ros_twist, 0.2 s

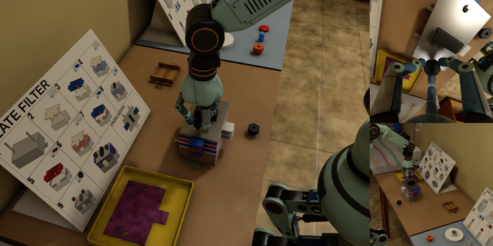R 371 132 142, 0 0 -100, -99 -12 0, 30, tips 0 -22 146, 21 12 146, -19 12 146. Camera 176 647 707, 29 -63 -72, -91 -42 0

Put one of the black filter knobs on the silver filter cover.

twist: {linear: {x: 0.000, y: 0.000, z: 0.000}, angular: {x: 0.00, y: 0.00, z: 0.00}}
gripper: {position: 0.015}
thumb: {thumb_x: 0.000, thumb_y: 0.000, thumb_z: 0.000}
index: {index_x: 0.000, index_y: 0.000, index_z: 0.000}
middle: {middle_x: 0.000, middle_y: 0.000, middle_z: 0.000}
